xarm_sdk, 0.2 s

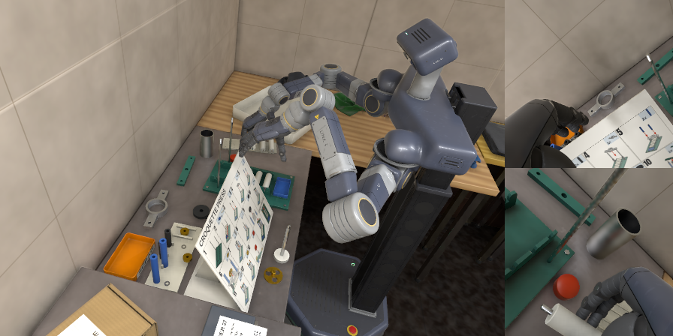R 536 -167 900, -17 -2 -98, 98 14 -17, 19, tips 15 29 124, 24 63 126, 7 63 126, -10 42 56, -22 41 51. L 437 229 1142, 0 0 -100, -100 0 0, 96, tips 15 12 123, 21 -106 124, 4 -106 125, -13 -107 122, -28 -104 102. Base. Camera 343 1035 1744, 12 -77 -63, -97 -23 10
right.set_servo_cartesian([536.4, -167.2, 900.4, -170.0, -0.4, 97.9])
right.set_gripper_position(165)
right.move_thumb(14.6, 29.4, 124.2)
right.move_index(24.0, 63.0, 125.6)
right.move_middle(6.6, 63.1, 125.7)
right.move_ring(-10.3, 41.8, 55.9)
right.move_little(-21.8, 41.2, 50.9)
left.set_servo_cartesian([436.8, 228.7, 1142.0, 179.9, 0.1, -90.0])
left.set_gripper_position(850)
left.move_thumb(15.0, 12.0, 123.1)
left.move_index(21.1, -105.7, 124.2)
left.move_middle(4.0, -106.2, 125.3)
left.move_ring(-12.5, -106.9, 121.5)
left.move_little(-28.1, -104.4, 102.2)
base.move(0.0, 0.0, 0.0)

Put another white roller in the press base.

right.set_servo_cartesian([526.5, -113.9, 904.8, -169.9, -0.4, 95.5])
right.set_gripper_position(37)
right.move_thumb(16.3, 44.2, 120.0)
right.move_index(22.8, 55.5, 123.5)
right.move_middle(6.0, 56.0, 122.4)
right.move_ring(-10.6, 42.1, 55.7)
right.move_little(-21.4, 41.2, 50.7)
left.set_servo_cartesian([436.9, 228.8, 1142.1, 179.9, 0.0, -90.0])
